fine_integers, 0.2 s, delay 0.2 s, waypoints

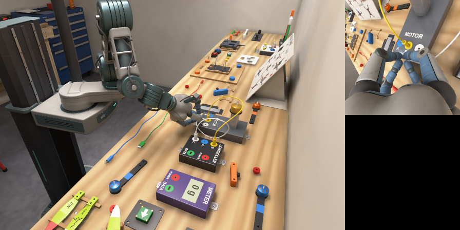R 570 60 57, 52 61 -60, -37 -47 -80, 13, tips 0 -15 155, 17 0 156, 0 17 156, -12 0 154. Base. Camera 677 -719 570, -22 81 -55, 96 26 1
57012,6027,5667,-21100,7572,-3992,1282,0,-1479,15530,1651,0,15638,0,1703,15635,-1209,0,15414,0,0,0

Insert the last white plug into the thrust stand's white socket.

57170,5448,5267,-19867,6367,-2936,2210,0,-1990,15733,2095,0,15776,0,2106,15773,-1977,0,15727,0,0,0
